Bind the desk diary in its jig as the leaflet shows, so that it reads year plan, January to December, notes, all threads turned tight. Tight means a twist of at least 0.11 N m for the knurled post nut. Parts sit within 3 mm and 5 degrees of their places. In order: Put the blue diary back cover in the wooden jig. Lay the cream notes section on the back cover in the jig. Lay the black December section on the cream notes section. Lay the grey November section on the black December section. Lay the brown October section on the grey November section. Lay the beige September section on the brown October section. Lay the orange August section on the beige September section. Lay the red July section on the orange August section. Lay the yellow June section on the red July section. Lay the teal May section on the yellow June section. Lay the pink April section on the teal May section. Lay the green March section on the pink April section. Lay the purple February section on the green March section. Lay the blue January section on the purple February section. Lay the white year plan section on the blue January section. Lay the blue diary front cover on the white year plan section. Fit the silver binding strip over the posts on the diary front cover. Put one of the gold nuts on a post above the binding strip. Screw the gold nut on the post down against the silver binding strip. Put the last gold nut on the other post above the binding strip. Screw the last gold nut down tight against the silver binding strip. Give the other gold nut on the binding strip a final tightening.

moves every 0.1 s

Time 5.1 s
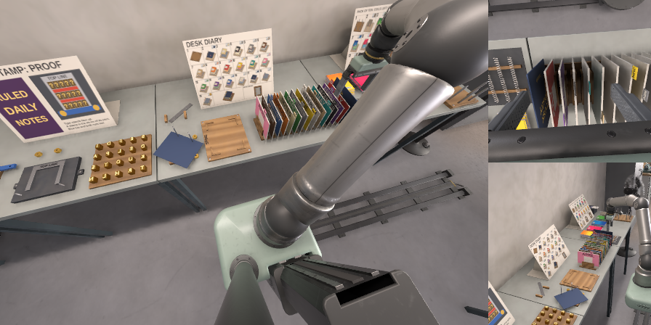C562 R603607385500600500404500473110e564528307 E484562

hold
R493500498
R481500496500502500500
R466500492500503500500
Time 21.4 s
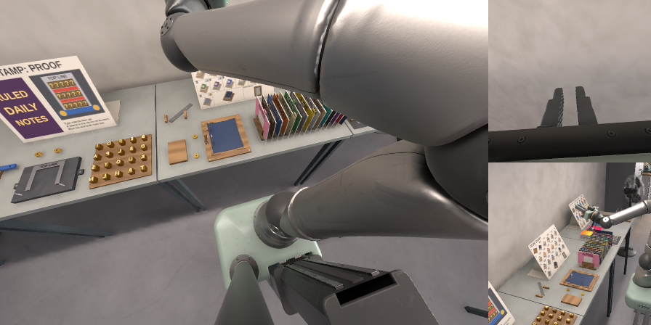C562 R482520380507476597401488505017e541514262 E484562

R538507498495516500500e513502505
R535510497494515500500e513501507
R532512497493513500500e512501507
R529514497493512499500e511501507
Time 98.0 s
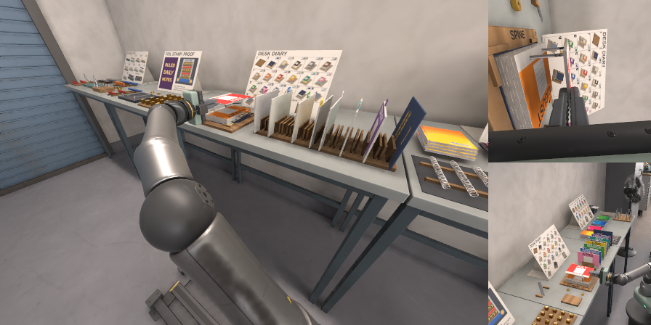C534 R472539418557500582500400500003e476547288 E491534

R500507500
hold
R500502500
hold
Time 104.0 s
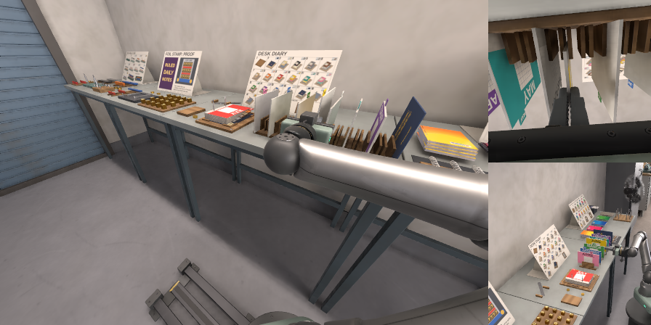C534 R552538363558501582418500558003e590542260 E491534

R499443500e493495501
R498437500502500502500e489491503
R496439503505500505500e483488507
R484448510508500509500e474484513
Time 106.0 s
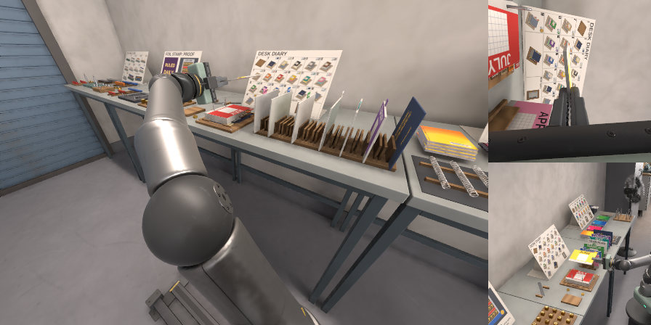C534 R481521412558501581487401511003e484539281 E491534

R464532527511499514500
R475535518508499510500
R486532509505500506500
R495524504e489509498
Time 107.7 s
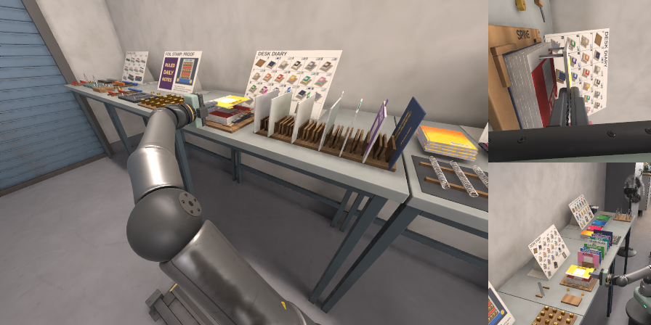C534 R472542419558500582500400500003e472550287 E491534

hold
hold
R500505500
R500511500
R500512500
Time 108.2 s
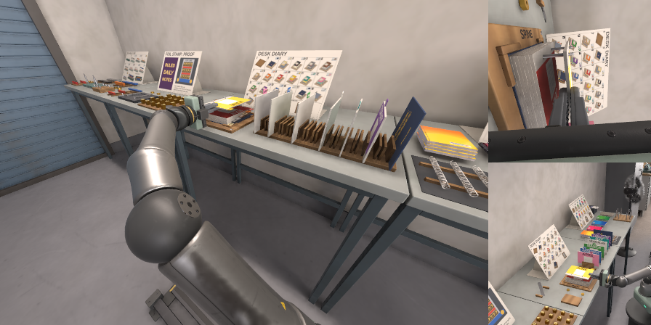C534 R472543419557500582500400500003e471551286 E491534

R500512500499500500510
R500509500498500500509
hold
hold
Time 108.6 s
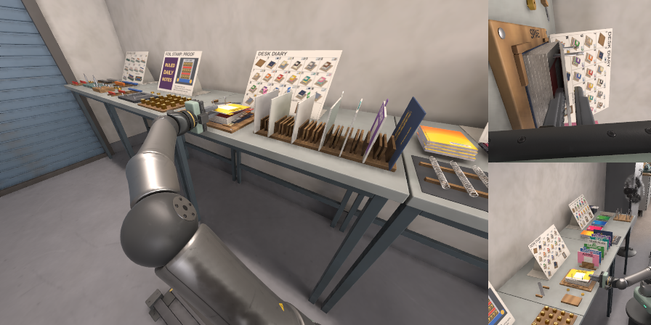C534 R472547419557499582499400499013e470551286 E491534

R500500498
R500500489
R501499479e501492479
R503497472e504489472
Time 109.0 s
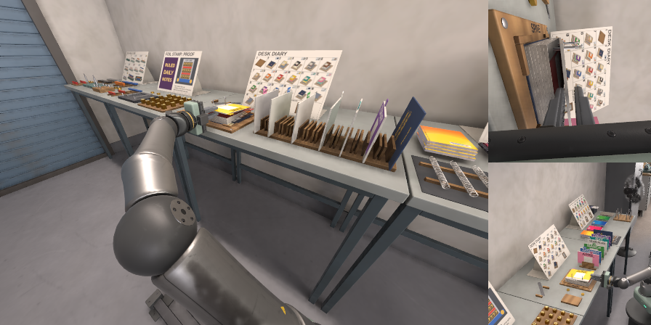C534 R472547414557500582500400500013e470549281 E491534

R506496472
R505497483e514485486
R502499495e517486502
R501500500e519488508
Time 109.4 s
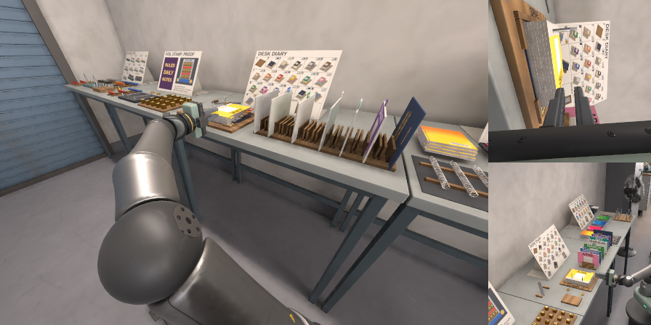C534 R474546406557500582500400500013e476543275 E491534

Re519489509
Re518490509
Re517491510
Re517493510
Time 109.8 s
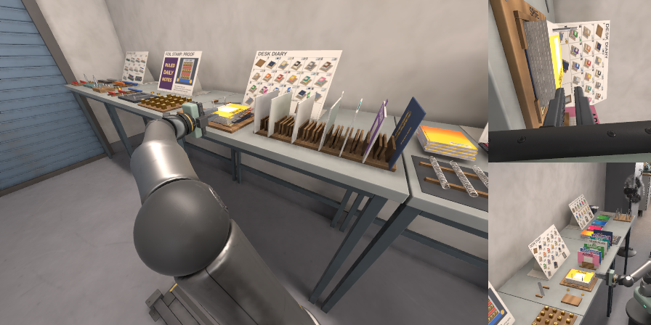C534 R474546406557500582500400500013e484539279 E491534

Re516494510
Re515494510
R503500498498500499504e515493506
R510500493495500494500e517491497
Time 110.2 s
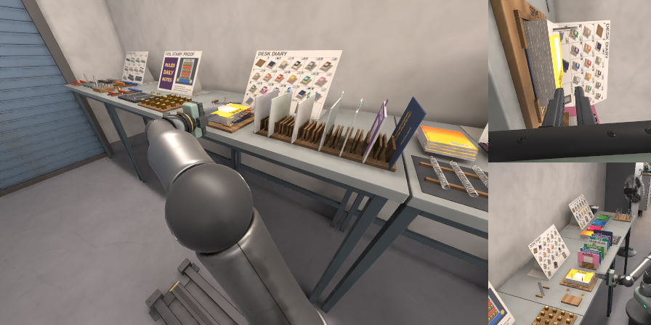C534 R474546406557500582500400500014e491536283 E491534

R520500485493500489500
R533500477490500486500
R542499471488500484500
R546499469487500482500
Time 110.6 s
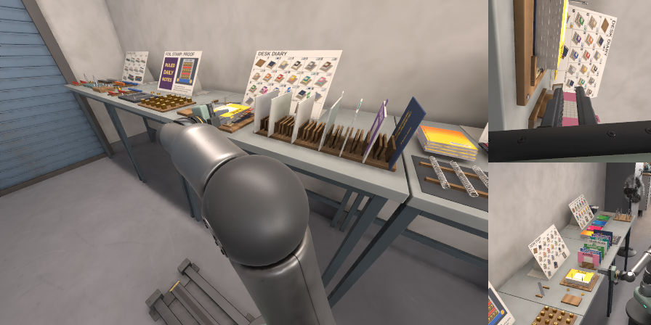C534 R485545398557500582482402513017e505528275 E491534

R546500468487500481500
R547500468487501481500
R547500468487501482500
R548500468487501482500
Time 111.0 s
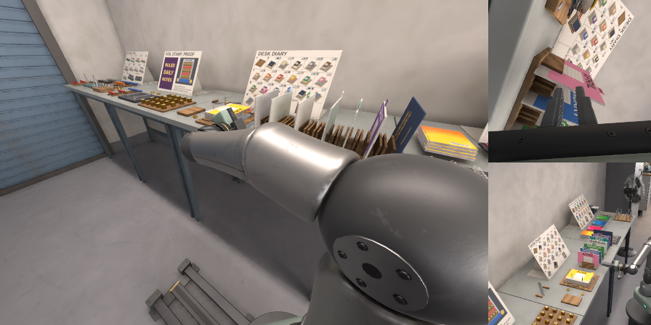C534 R508545382557500582453418533017e530523266 E491534

R548499468487501481500
R548499468486501481500e562508480
R548499468486501482500e562513479
R547500468487501482500e558517476
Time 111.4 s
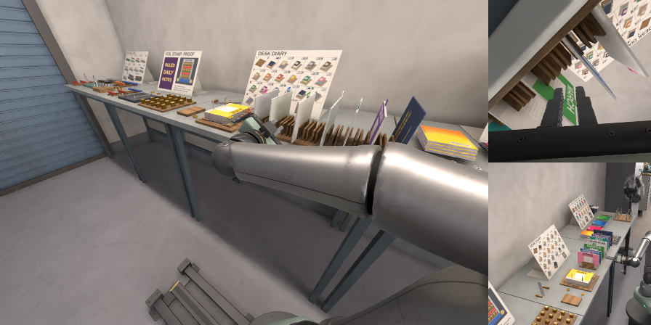C534 R528545368557500582433443547017e557526256 E491534

R548500468487501481500e554521472
R547499468487501481500e550525468
R547499468487501482500e546529465
R546500468487501482500e542532462
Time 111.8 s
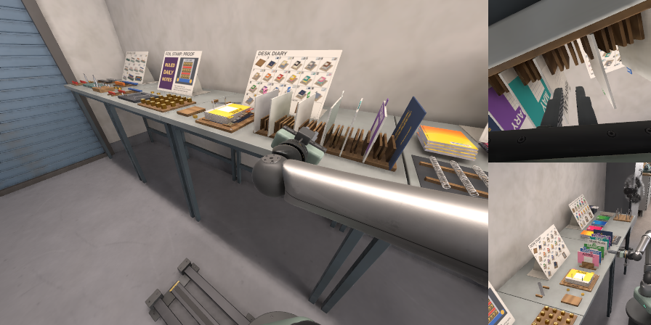C534 R549544353557500582421474555017e580537242 E491534

R542499471489501484500e534532463
R532499478491500487500e523527470
R521500486494500491500e514519480
R511500493497501496500
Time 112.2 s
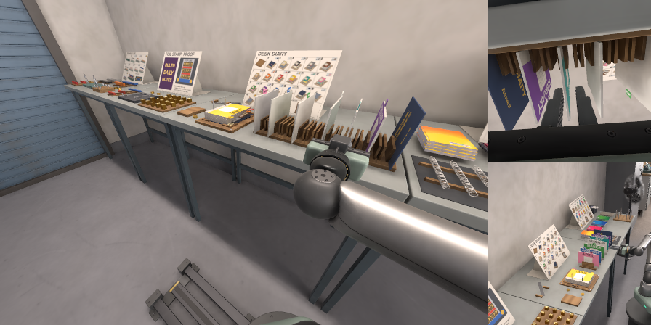C534 R563544343557500582418499557017e591550229 E491534

hold
hold
R507500510500500500500
R513501518
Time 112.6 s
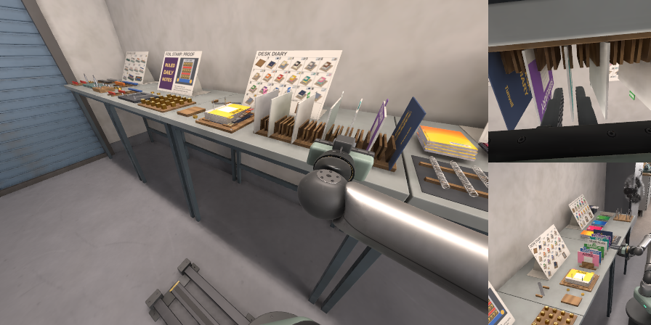C534 R566544345558500582418500558017e592550229 E491534

R513501518
R509500513e502499506
R505500507
hold
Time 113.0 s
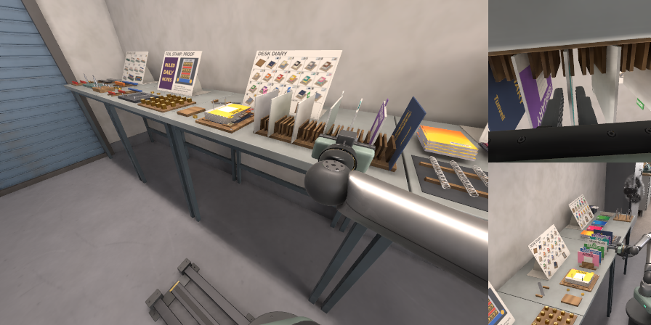C534 R570545350558500582418500558017e592549231 E491534

hold
R499500500500500500484
hold
R500500500
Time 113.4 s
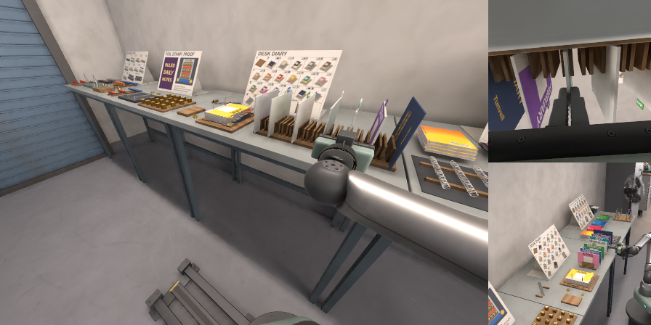C534 R570545350558500582418500558004e591549231 E491534

hold
hold
hold
R500487500
R500472500e498498501
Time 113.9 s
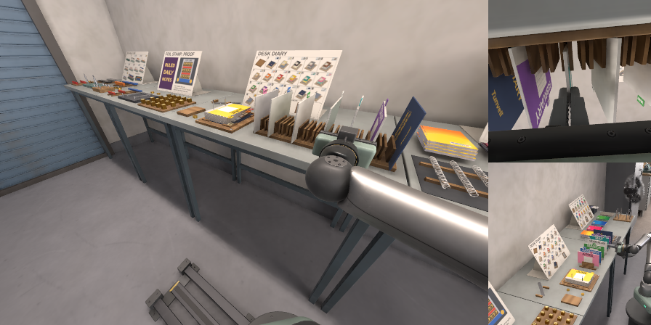C534 R570540350558500582418500558003e591548231 E491534

R500456500e497496503
R500445500e494493505
R499439500502500501500e490489508
R497440502504500503500e487486512
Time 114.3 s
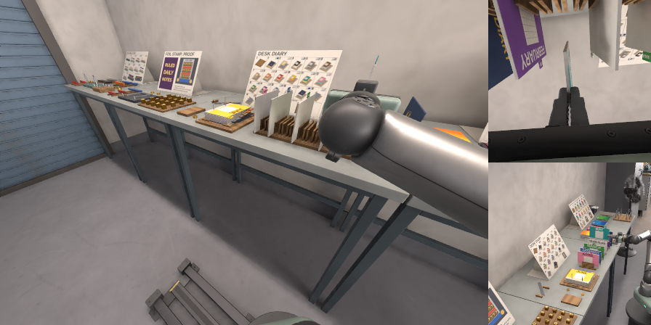C534 R569517351558501582418498558003e588545234 E491534

R487445509506500506500e481481519
R476454516508500510500e474476525
R464472525509500512500e467474528
R455489531510500513500e463475529
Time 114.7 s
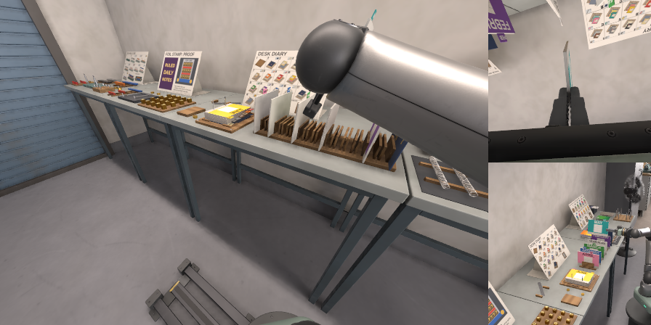C534 R557500359558501582420478556003e577535244 E491534

R451501533511500515500
R452507533512500516500
R453509533513500516500
R453509532513499517500
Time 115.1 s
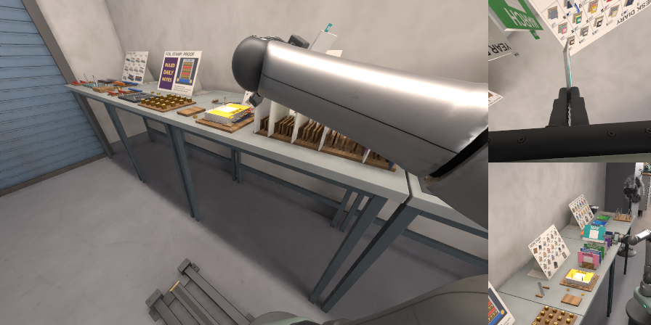C534 R536503374558500581430449550003e558526255 E491534

R454508531513499518500
R454508532513500518500
R453509532513500518500
R453509531513499518500
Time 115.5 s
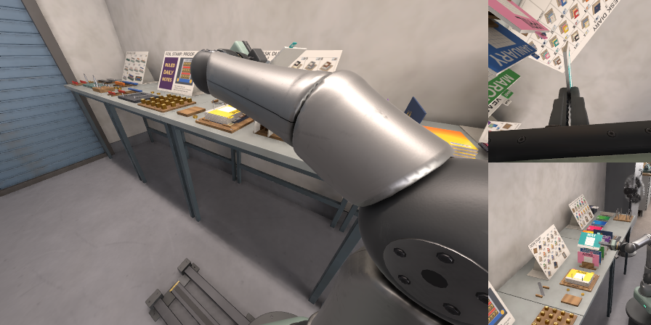C534 R516507388558500582448423537003e534523265 E491534

R454508531513499517500
R454508532513500517500
R453508533512500517500
R453509533512500517500e445521530
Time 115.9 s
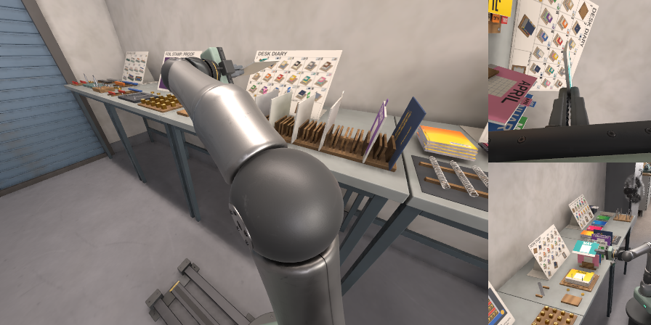C534 R498510401558501581468408523003e509528276 E491534

R453512532512499516500e449526532
R454517531511499514500e456529533
R460528528510500513500
R466538523509500511500
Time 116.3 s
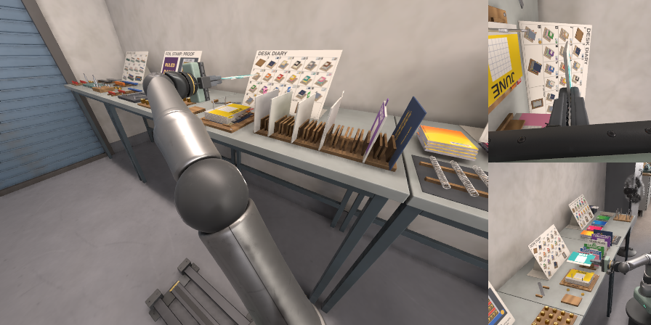C534 R476521416558500582493400506003e489540291 E491534

R478540515507500508500
R489538507504499506500
R497529502502499503500
R500518500
